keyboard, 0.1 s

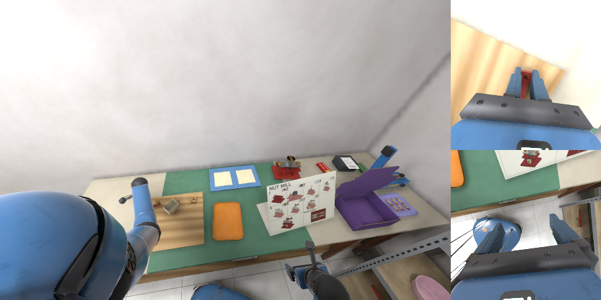R 294 726 124, 13 91 39, 98 -17 8, 94. L -497 871 432, -24 96 -10, -37 0 93, 22. Base. Camera 1764, 0 67 74, 100 0 0

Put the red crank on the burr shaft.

L> r4 x22
